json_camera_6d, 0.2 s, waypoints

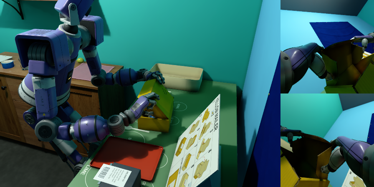R 65 57 1085, 75 12 65, 31 -93 -18, 63, tips 13 8 124, 24 86 125, 6 85 125, -10 41 64. L 111 -36 1260, 45 74 -50, -16 62 77, 70, tips 15 -5 124, 24 -90 125, 7 -90 125, -10 -40 66. Base. Camera 1461, -2 -88 -47
{"right": {"position": [0.065, 0.057, 1.085], "rotation": [-0.591, -0.335, 0.734, 0.306, -0.935, -0.181], "gripper": 0.063, "thumb": [0.013, 0.008, 0.124], "index": [0.024, 0.086, 0.125], "middle": [0.006, 0.085, 0.125], "ring": [-0.010, 0.041, 0.064]}, "left": {"position": [0.111, -0.036, 1.260], "rotation": [-0.878, 0.263, -0.400, -0.164, 0.620, 0.767], "gripper": 0.070, "thumb": [0.015, -0.005, 0.124], "index": [0.024, -0.090, 0.125], "middle": [0.007, -0.090, 0.125], "ring": [-0.010, -0.040, 0.066]}, "base": [0.000, 0.000, 0.000]}

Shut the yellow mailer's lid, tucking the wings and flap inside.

{"right": {"position": [0.066, 0.057, 1.085], "rotation": [-0.591, -0.337, 0.733, 0.306, -0.934, -0.183], "gripper": 0.063, "thumb": [0.015, 0.007, 0.124], "index": [0.024, 0.086, 0.126], "middle": [0.006, 0.084, 0.125], "ring": [-0.010, 0.041, 0.065]}, "left": {"position": [0.111, -0.036, 1.260], "rotation": [-0.878, 0.261, -0.401, -0.165, 0.621, 0.766], "gripper": 0.070, "thumb": [0.017, -0.004, 0.124], "index": [0.024, -0.090, 0.125], "middle": [0.007, -0.090, 0.125], "ring": [-0.010, -0.040, 0.066]}, "base": [0.000, 0.000, 0.000]}
